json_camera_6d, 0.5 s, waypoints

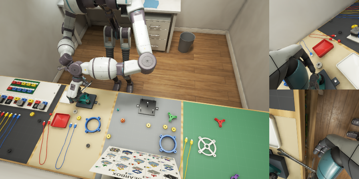R -419 -65 1211, 79 53 -30, 0 49 87, 84, tips 21 6 153, 30 110 154, 6 110 155. L -418 67 1033, 1 51 86, 30 -82 49, 0, tips 24 -42 134, 27 -69 136, 9 -55 79. Base. Camera 984, -4 -52 -85
{"right": {"position": [-0.419, -0.065, 1.211], "rotation": [-0.607, 0.691, -0.391, -0.004, 0.490, 0.872], "gripper": 0.084, "thumb": [0.021, 0.006, 0.153], "index": [0.030, 0.110, 0.154], "middle": [0.006, 0.110, 0.155]}, "left": {"position": [-0.418, 0.067, 1.033], "rotation": [-0.955, -0.251, 0.157, 0.296, -0.820, 0.489], "gripper": 0.000, "thumb": [0.024, -0.042, 0.134], "index": [0.027, -0.069, 0.136], "middle": [0.009, -0.055, 0.079]}, "base": [0.000, 0.000, 0.000]}

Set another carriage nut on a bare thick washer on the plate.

{"right": {"position": [-0.419, -0.065, 1.211], "rotation": [-0.603, 0.695, -0.391, -0.008, 0.485, 0.874], "gripper": 0.084, "thumb": [0.021, 0.006, 0.153], "index": [0.030, 0.111, 0.154], "middle": [0.006, 0.110, 0.155]}, "left": {"position": [-0.418, 0.069, 1.037], "rotation": [-0.955, -0.252, 0.155, 0.296, -0.820, 0.489], "gripper": 0.000, "thumb": [0.024, -0.045, 0.132], "index": [0.027, -0.066, 0.134], "middle": [0.009, -0.055, 0.079]}, "base": [0.000, 0.000, 0.000]}
